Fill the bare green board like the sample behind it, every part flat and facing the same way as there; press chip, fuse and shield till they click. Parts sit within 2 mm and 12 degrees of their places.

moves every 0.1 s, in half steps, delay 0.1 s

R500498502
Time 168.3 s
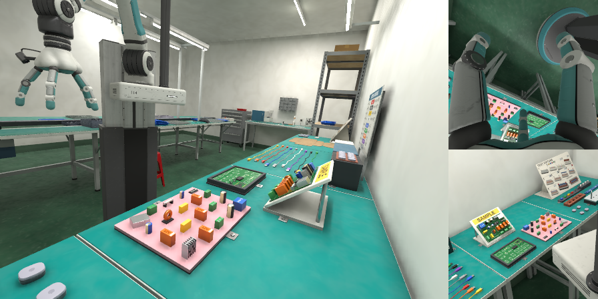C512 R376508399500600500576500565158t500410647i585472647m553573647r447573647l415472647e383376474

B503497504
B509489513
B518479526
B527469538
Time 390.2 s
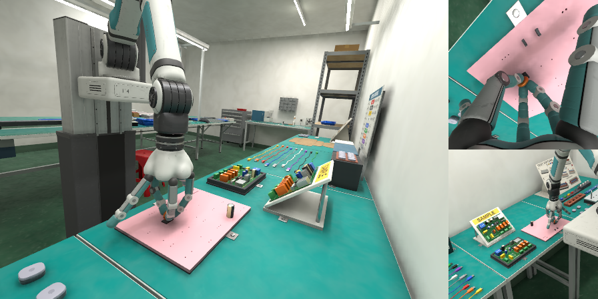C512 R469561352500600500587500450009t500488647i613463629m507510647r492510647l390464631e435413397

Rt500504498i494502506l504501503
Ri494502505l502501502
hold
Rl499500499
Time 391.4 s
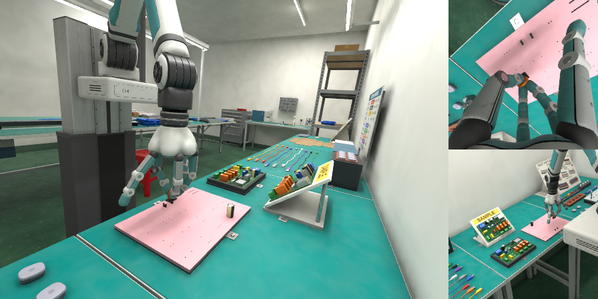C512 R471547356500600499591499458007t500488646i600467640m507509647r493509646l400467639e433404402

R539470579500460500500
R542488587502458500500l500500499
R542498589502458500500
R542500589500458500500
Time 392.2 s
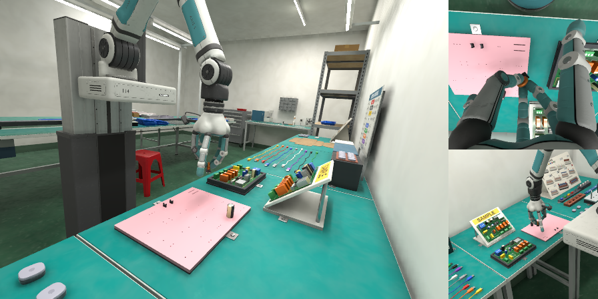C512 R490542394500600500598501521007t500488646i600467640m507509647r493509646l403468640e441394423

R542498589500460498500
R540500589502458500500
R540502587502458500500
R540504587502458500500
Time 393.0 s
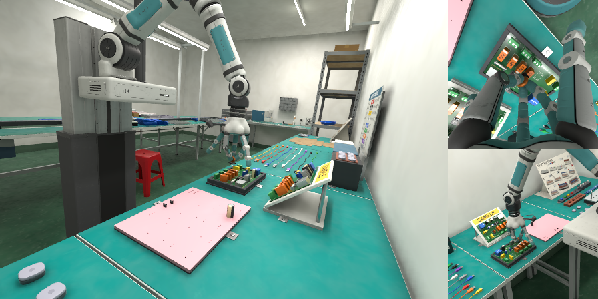C512 R509546433500600499566501575007t500488646i600467640m507509647r493509646l403468640e453397443

R522538551502470498500
R513534530500480498500
R505526513
R500516502
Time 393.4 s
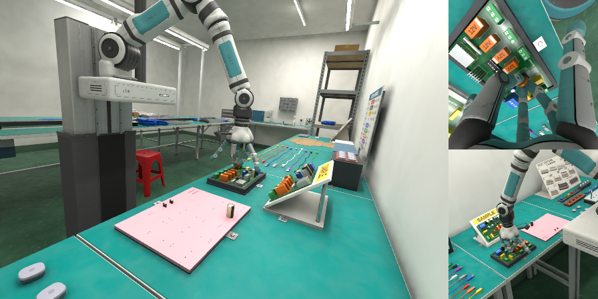C512 R514555443499600499549501587007t500488646i600467640m507509647r493509646l403468640e460405449

hold
hold
R496498500
hold
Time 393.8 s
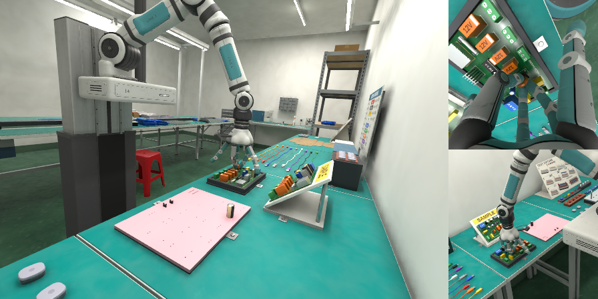C512 R514557443500600500549501587007t500488646i600467640m507509647r493509646l403468640e461406449

hold
hold
hold
R496498498
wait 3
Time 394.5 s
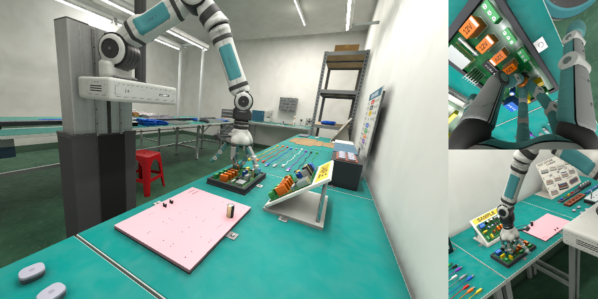C512 R514557443500600500550500587007t500488646i600467640m507509647r493509646l403468640e461406449

R498500500502500500500
R498502500504500502500
R498504500
R498504500t500503499m498497498r503497498
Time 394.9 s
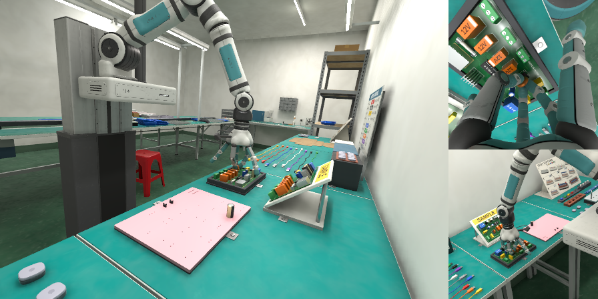C512 R514557443499600501550500587007t500488646i600467640m507509647r493509646l403468640e462407449

R498504500
R498504500
R498504500
R498504500
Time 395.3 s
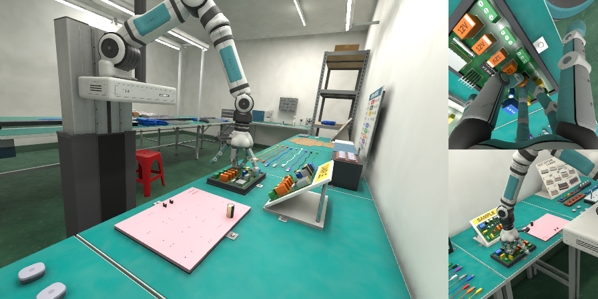C512 R514559443499600501550500587007t500488647i600467640m507509647r493509646l403468640e463408449

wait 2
Ri504499497m498498499
Rt500501500i501500499m499499500r501499500
Rt500499500i501500500m500501500r500501500
Rr499501500
Rt500499499m501501499
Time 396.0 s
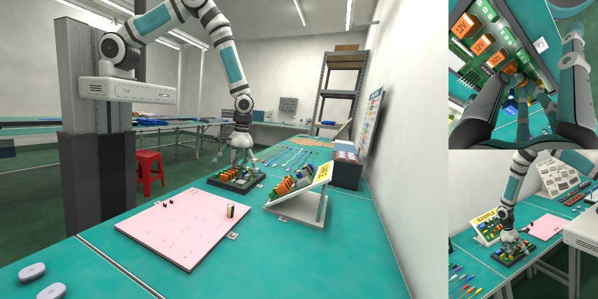C512 R514559443499600501550500587008t500487647i599468641m507509647r493510647l403468640e463409449

Rt500499500r499501500
Rt500497500i499500501m502502500r498502500
Rm502502500r499502500
Ri504499497m502503500r499502500l495498497
Ri509497493m501502500l490497493
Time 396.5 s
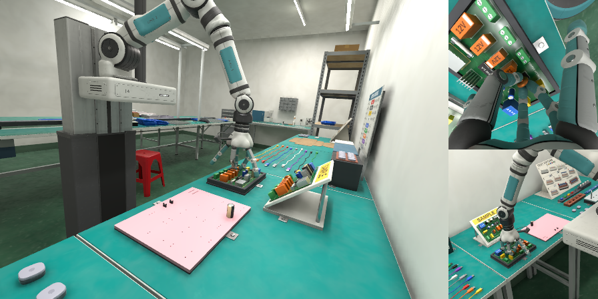C512 R514559443499600501550500587013t500485647i600467640m509511646r491511646l403468640e463409449

Ri511497491l488496492
R498496500l490497493
Ri505499496
Rl497499497
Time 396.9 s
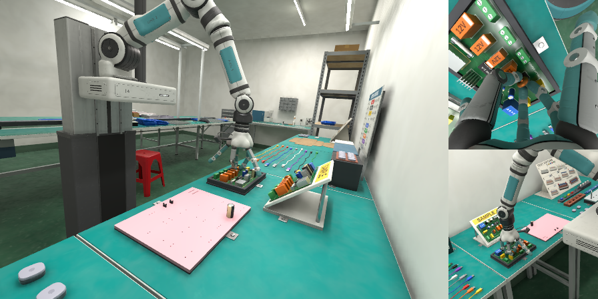C512 R514559443499600501550500587016t500484647i608465634m510513646r491512646l391464632e463409449

R498496500
R498486500i504499496l498500498
R496476500i503499497l496499496
R496474500l496499496
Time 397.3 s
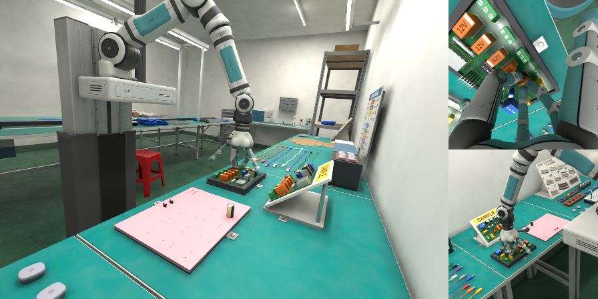C512 R514558443499600501550500587016t500484647i610465632m510513646r491512646l391464632e462408449

R498478500i504498496
Rl496499496
R498496500i503499497
Ri500500499l496499496
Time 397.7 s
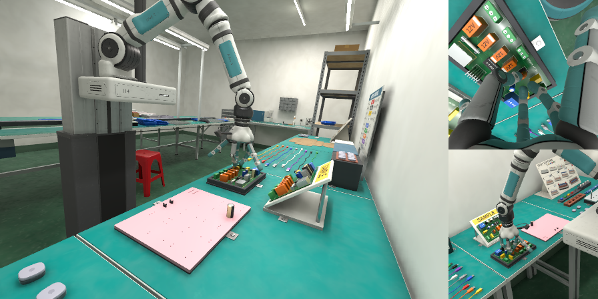C512 R514554443499600501550500587016t500484647i612463630m510513646r491512646l390464632e460405449

hold
Rt500498500m501502500r499502500
R496492498498500498500t500495500m503504500r497505500
R496486498498502498500i500500501
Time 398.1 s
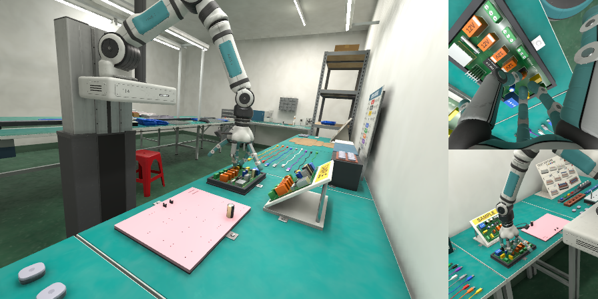C512 R514554443499600501550500587016t500484647i612464629m510513646r491513646l389464631e460405449

R495478487498508498500
R495476473498518498500i500500501
R492484447500532500500
R490492424500546500500
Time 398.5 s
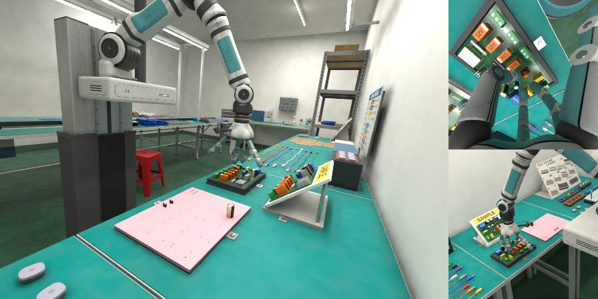C512 R513550440500600500556500583026t500479647i613463629m512516646r488517646l389464631e458402448

R490496408500552500500
R489498402500552500500i501500499
R487498400500552500500
R487498398500552500500
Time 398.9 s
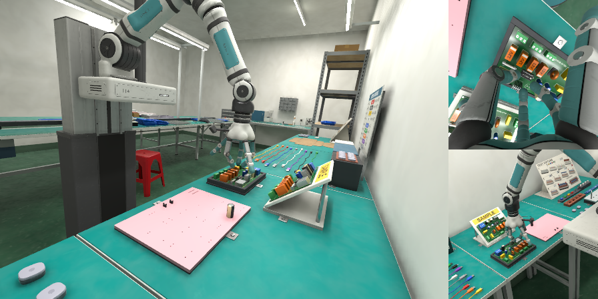C512 R512549421500600500582500557026t500479647i612464630m512517646r488517646l389464631e456403438

R485498398500552500500i502499498
R485498400498552500500
R487498400498552500500
R487500400500552500500i501500499
